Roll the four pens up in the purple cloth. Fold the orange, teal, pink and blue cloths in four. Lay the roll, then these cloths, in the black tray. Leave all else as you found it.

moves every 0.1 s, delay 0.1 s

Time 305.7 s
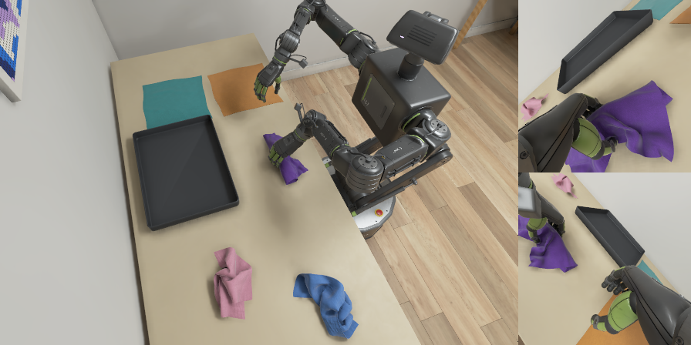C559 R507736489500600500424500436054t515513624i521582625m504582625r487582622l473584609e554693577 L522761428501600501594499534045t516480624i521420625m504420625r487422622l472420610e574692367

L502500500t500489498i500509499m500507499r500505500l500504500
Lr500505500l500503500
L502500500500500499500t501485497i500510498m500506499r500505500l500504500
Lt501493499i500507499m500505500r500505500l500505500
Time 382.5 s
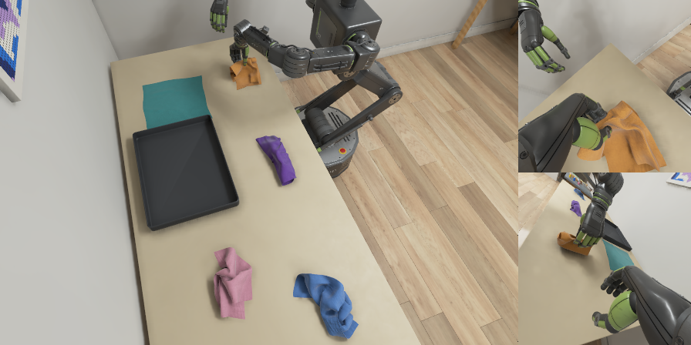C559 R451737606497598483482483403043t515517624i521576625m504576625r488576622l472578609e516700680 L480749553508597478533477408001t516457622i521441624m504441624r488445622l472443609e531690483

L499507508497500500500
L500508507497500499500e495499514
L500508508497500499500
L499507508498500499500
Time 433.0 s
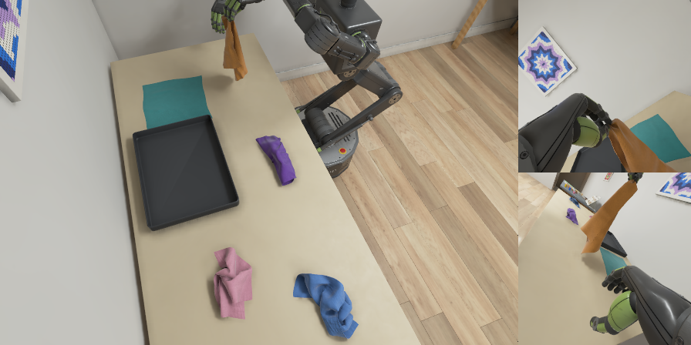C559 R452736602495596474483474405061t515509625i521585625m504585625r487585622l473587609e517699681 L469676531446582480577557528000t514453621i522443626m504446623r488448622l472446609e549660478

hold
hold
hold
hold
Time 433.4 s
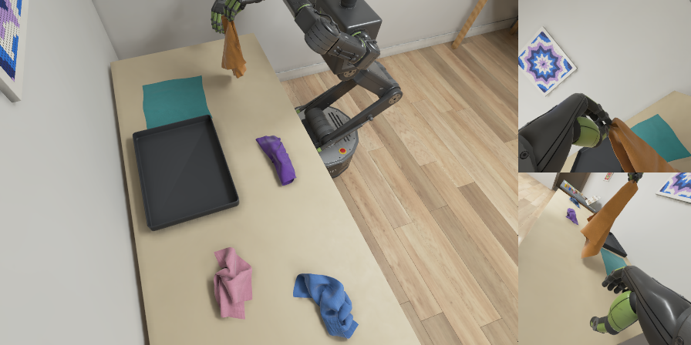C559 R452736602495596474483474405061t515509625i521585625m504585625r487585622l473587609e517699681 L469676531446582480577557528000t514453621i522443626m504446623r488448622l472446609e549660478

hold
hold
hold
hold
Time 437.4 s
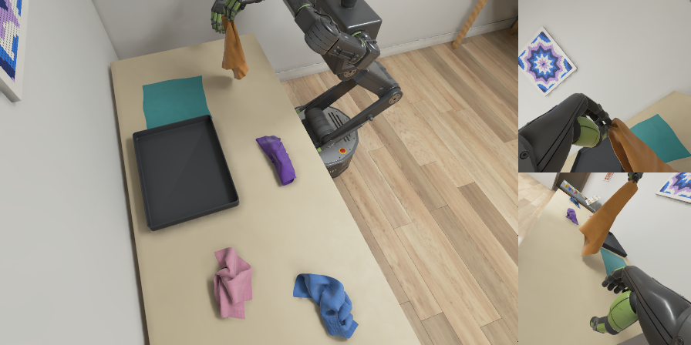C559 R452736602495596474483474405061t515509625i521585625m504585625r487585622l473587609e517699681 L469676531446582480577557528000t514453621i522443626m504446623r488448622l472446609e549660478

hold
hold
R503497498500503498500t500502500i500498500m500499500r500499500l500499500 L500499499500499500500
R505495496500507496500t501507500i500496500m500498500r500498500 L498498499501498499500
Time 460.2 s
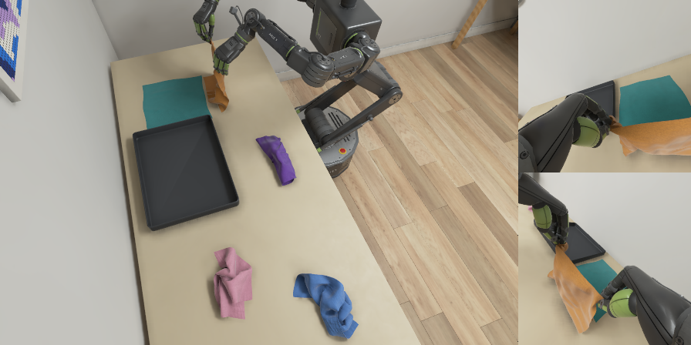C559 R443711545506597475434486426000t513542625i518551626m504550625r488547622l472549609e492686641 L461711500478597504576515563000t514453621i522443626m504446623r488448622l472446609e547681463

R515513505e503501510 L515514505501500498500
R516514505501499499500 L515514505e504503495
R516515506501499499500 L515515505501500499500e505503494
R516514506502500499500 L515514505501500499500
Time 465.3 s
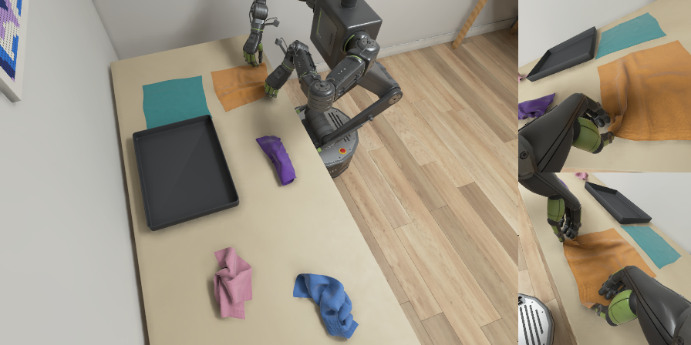C559 R495758565521597493442507419018t515530624i521564625m504563625r488562621l472563609e501700665 L513758520494598518577493564019t515470625i521436626m504436625r488436622l472435609e553702453

R501496504t500496500i500504500m500504500r500506500 L503496502t500503500i500497500m500496500r500496500l500495500
R500493502t500494500i500506500m500506500r500506500l500507500e502494502 L502493500t500505500i500495500m500495500r500495500l500494500
R499489501t500495500i500504500m500504500r500504500l500505500 L501490499t500504500i500496500m500496500r500496500l500496500
R499488501t500496500r500503500 L500488497
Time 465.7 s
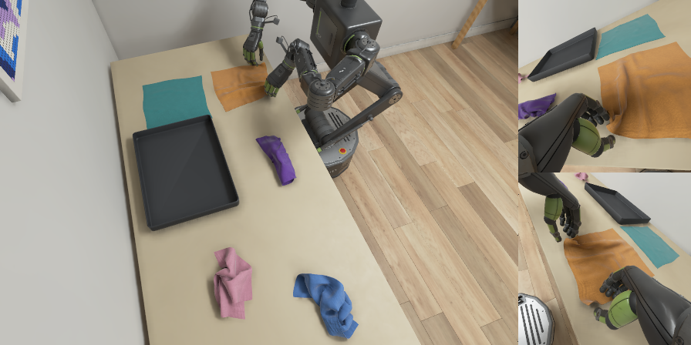C559 R494755566521598493442507419031t515524624i521570625m504570625r488570621l472572609e502699666 L513756520494598518577493564030t515476624i521431625m504430625r487430622l472427609e553701454

R498488501t500497500i500503500m500503500r500503500l500503500 L499488497t500503500i500497500m500497500r500497500l500497500
R498489501 L499488497l500498500
R496490500t500495500i500505500m500505500r500505500l500505500 L498489496t500505500i500495500m500495500r500495500l500495500
R492492499500502501500t500495500m500505500r500505500l500505500 L494493493499502500500t500505500i500495500m500495500r500495500l500495500
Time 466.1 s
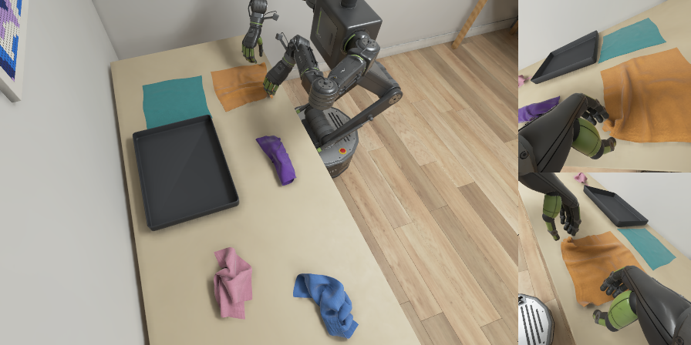C559 R493750567521598493442507419039t515520624i521574625m504574625r488574621l472577610e503696667 L512751519494598517577493564039t514480624i521426625m504426625r487425622l472423609e554698452

R487495498501506502500t500495500i500505500m500505500r500505500l500505500 L488496491498505500500t501505500i500495500m500495500
R483498496501510503500t500494500i500505500m500505500r500505500l500505500 L484498489498508501500t501506500i500495500m500495500r500495500l500495500
R480500494502512505500i500505500m500504500r500505500l500504500 L482499489497510501500i500495500m500496500r500495500l500496500e509498494
R481501494502514505500t500494500i500506500m500506500r500506500l500506500 L482501489496511501500t500506500i500494500m500494500r500494500l500494500e507498496
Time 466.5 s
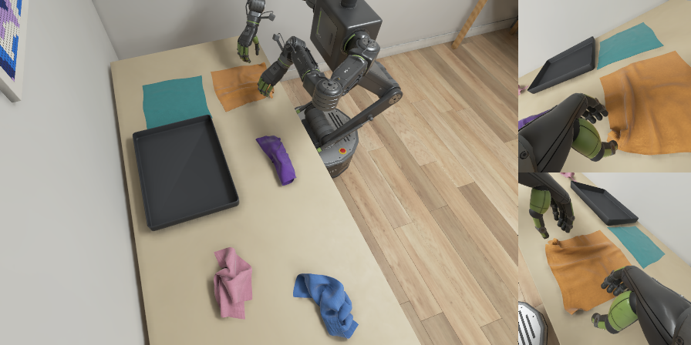C559 R485750565516598493432506427052t514513624i521581625m504581625r487581621l472583610e501695664 L506750515496599515583495555052t515487624i521420625m504420625r487419622l472417609e558697450

R481501494501515505500 L481501490496511501500t500505500e505500497
R481502494501514505500t501494500i500506500m500506500r500506500 L481502490496511501500t500506500i500494500m500494500r500494500l501497500e504501498
R481503494502514505500l500503499 L482502490496511501500t500505500l500497499
R481503494502515505500t500494500i500506500m500506500r500506500l500505498 L482502490496511501500t500506500i500494500m500494500r500494500l501497499
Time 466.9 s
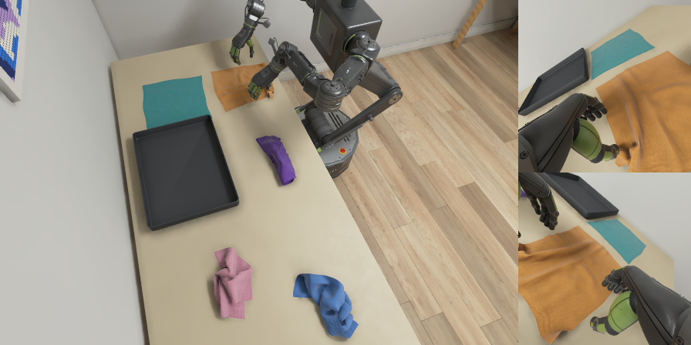C559 R477751563508599492419502441063t515508624i521586625m504586625r487587622l472588610e498695660 L498751511497599510591499542063t515492624i521414625m504414625r487413622l473412609e559697449

R482503493502514505500t500495500m500505500l500505498e490497481 L482502491496511501500t500505500m500495500r500495500l500496499
R486502495502511504500t500495500i499504500m500504500r500504500l500503499e492497482 L486502493497509501500t500504500i500496500m500496500
R490501497501508503500l501500500e495498487 L490502495498506501500l500497499
R495501499500504502500i500501500l500499500 L496501497499503501500l500498499
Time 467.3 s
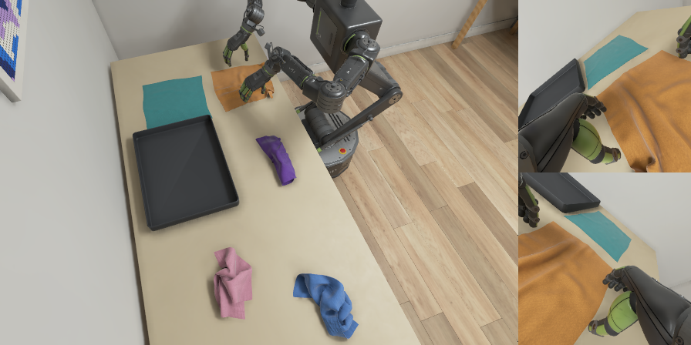C559 R469752561501600494409498459075t515502625i521592625m504592625r487592622l473593608e494694651 L490753507497600505596501528075t515498624i521408625m504408625r487408622l473407608e560698448

R499499500l500501500 Lt500501500
hold
hold
hold
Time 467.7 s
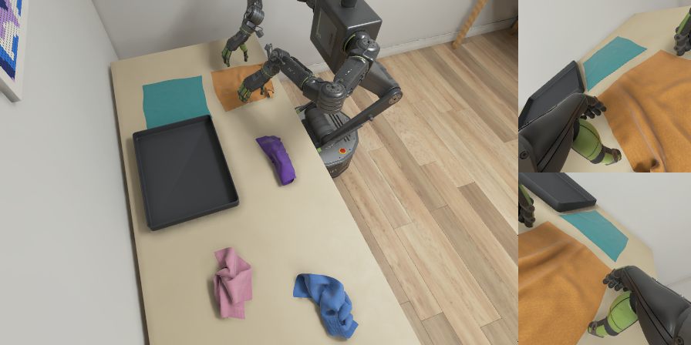C559 R469752561500600494409497460076t515501624i521592625m504592625r487593622l473594607e494694651 L490753506497600505596502527076t515499624i521408625m504408625r487408622l473409608e561698448

R501500500 L503499502499500500500m500499500r500499500
R501500500501501500500 L507499503497500501500t500501500i500499500l499496499
R502501500 L511499505496500501500m500499500r500499500
R503502499 L514500506495500501500t500501500i500498500m500498500r500498500l499496499
R503503499501500500500 L515500507495500501500t500501500
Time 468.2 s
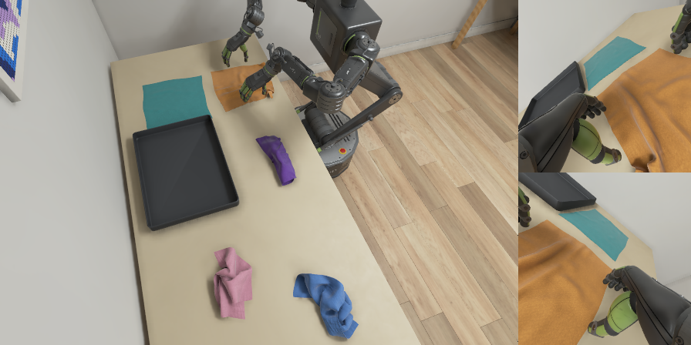C559 R469753561500600495408498460076t515501624i521592625m504592625r487593622l473594607e494694651 L492753507496600501596504527077t515500624i521407626m504407625r487407622l473406607e560698448

R503503500501501501500 L515500506495499500500
R503504500 L513501505496499500500
R503506500 L511503505497500500500
R502505500 L509506504
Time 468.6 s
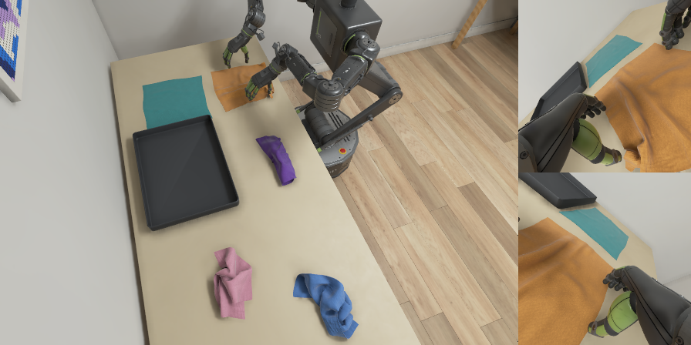C559 R470755560499600496408497461076t515501624i521592625m504592625r487593622l473594607e493695649 L499753510495600494596507527080t515501624i521406626m504406625r487405622l472406607e558698450

R502504500 L505507503
R502504500 L503507502e498502501
R502504500 L503507501e500501499
R502503500 L502506501
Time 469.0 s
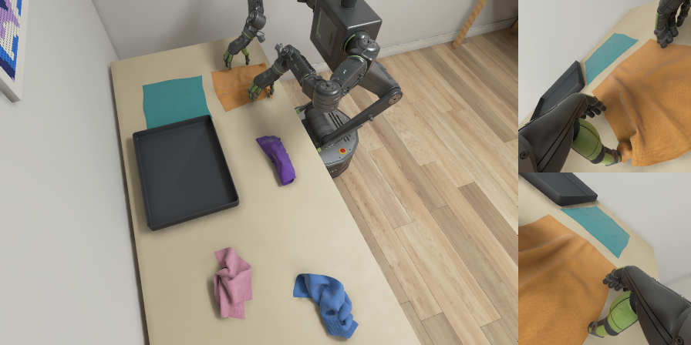C559 R470757560499600496408497461076t515501624i521592625m504592625r487593622l473594607e493696649 L501756511495600493596507527080t515501624i521406626m504406625r487405622l472406607e557699450

R501504500 L501505500
R501503500 L500504500
R501504500 L501504500
R501503500 L501503500
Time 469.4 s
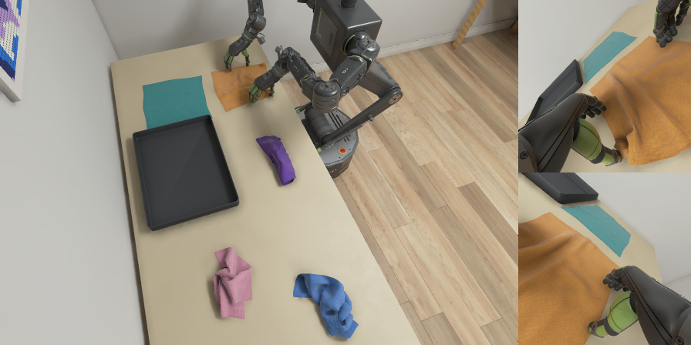C559 R471759560499600496408497461076t515501624i521592625m504592625r487593622l473594607e492697649 L501759511495600493596507527080t515501624i521406626m504406625r487405622l472406607e557700450

R501502500 L501502500
Rt500501500
hold
hold
L503500499
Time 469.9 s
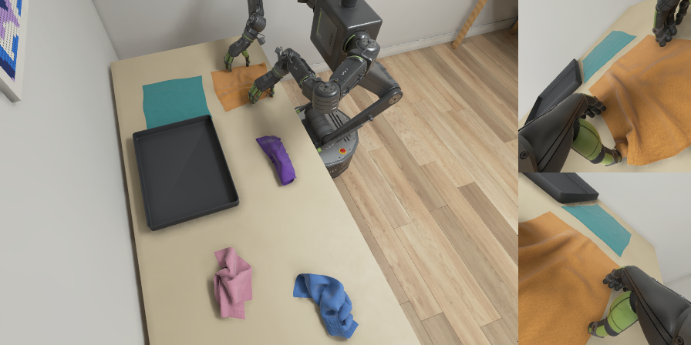C559 R471760560499600496408497461076t515501624i521592625m504592625r487593622l473594607e492698649 L501760511495600493596507527080t515501624i521406626m504406625r487405622l472406607e557701450

Rm501501500 L506500498
L507500497
L507501497
L507501497
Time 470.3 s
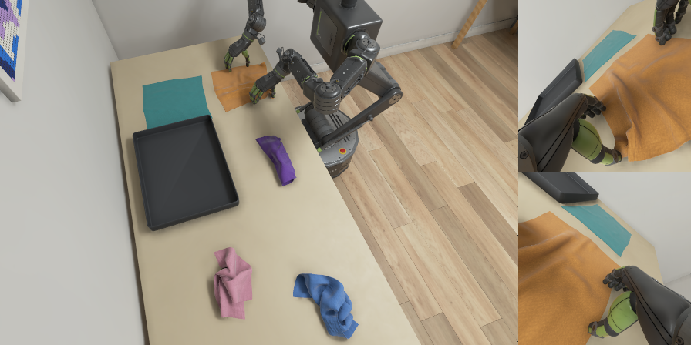C559 R471760560499600496408497461077t515501624i521592625m504592625r487593622l473594607e492698649 L503760510495600493596507527080t515500624i521406626m504406625r487405622l473406607e558701450

Rt501502500 L508501497
L508501497
L507501497t500501500
Rm499500500 L507501497
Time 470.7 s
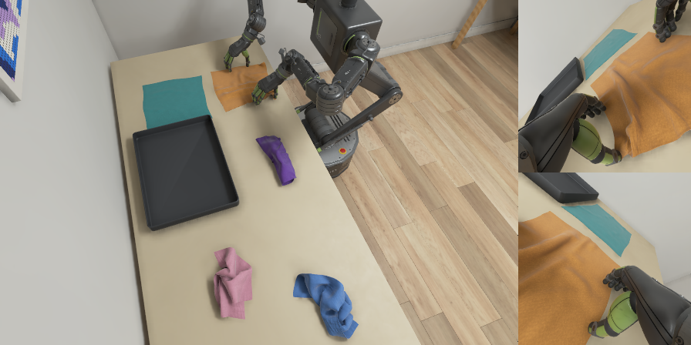C559 R471760560499600496408497461076t515501624i521592625m505593625r487593622l473594607e492698649 L505760509495600493596507527079t515500624i521406626m504406625r487405622l472406607e560701448

L507501497
L507501497
Rt501502501 L508501498
L508501498
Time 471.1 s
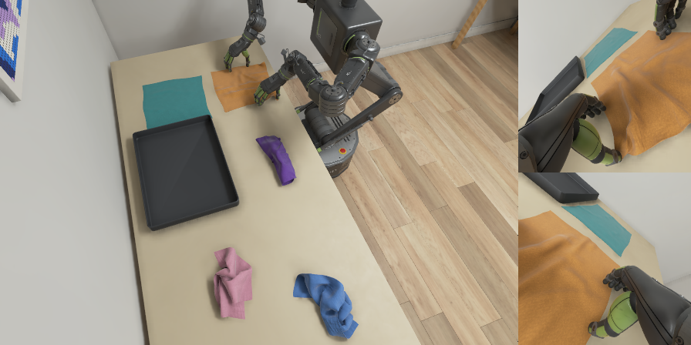C559 R471760560499600496408497461076t515501624i521592625m504593625r487593622l473594607e492698649 L508760508495600493596507527080t515501624i521406626m504406625r487405622l472406607e562701447

Rm500500501 L507501497
L507501497
L507501498t500501500
L505501498
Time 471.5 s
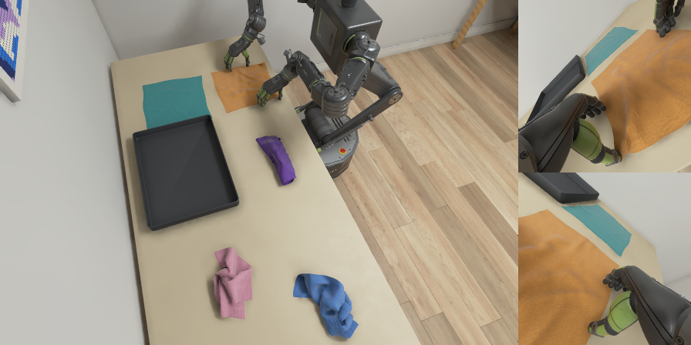C559 R471760560499600496408497461076t515501625i521592625m504593625r487593622l473594607e492698649 L511760506495600493596507527080t515501624i521406626m504406625r487405622l472406607e565701445

hold
Rt502502500 L501501500
hold
hold
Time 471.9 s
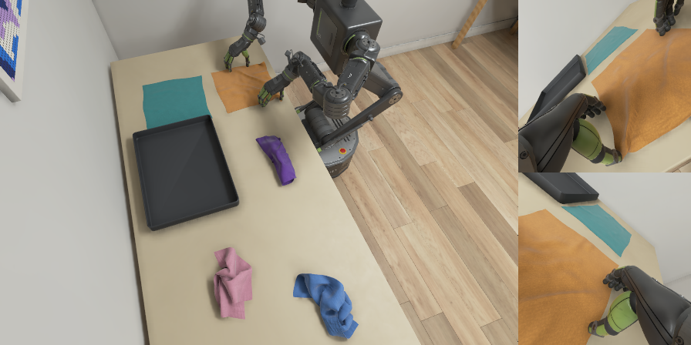C559 R471760560499600496408497461076t515501625i521592625m504593626r487593622l473594607e492698649 L512760506495600493596507527080t515501624i521406626m504406625r487405622l472406607e566701445

hold
L501499500
R500501501 L501498500t500499500r500504500l500501501
R500500501m500500499 L500496500r500501500l500498499
R500499500 L500493500r500504500l500502501e500493501
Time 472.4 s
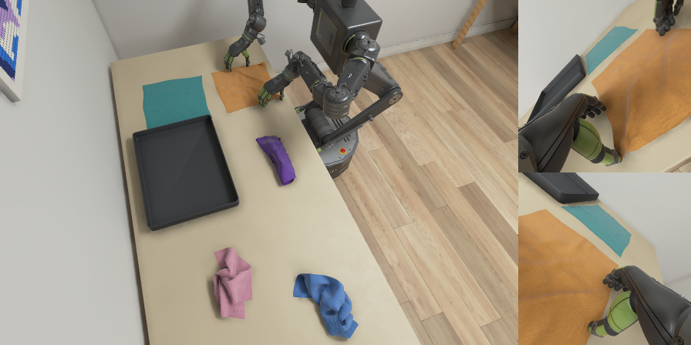C559 R471760560499600496408497461075t516502624i521592625m504592625r487593622l473594607e492698649 L512759506495600493596506527080t515500624i521406626m504406625r487407622l473407608e566701445

R501498500t500501500 L500492500i500501500m500501500r500498500l500498499
R501497501 L500493501t500499500i499500500m500500499r500501500l500502501
R501495500 L496494500t500495501i500502501m500501500r500503500l500503501
R501494500500501500500t499499500m500500501 L492495499501500500500t500499500i500499500r500499500l500498499
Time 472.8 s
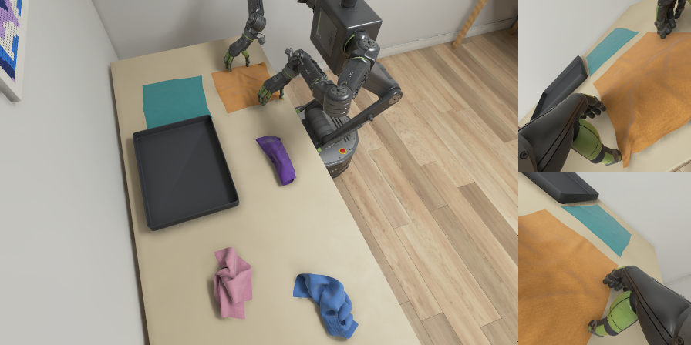C559 R471759560499600496408497461075t516503624i521592625m504592625r487593622l473594607e492697649 L511757506495600493596507527078t515500624i521406626m504406625r487407622l473408608e566699445

R501495499 L488497498502499500500i500501500r500498500
R500496499500501500500 L485498498503499500500l500497499
R500497499500502500500 L484499498503499500500
L484499498502499500500i500499500
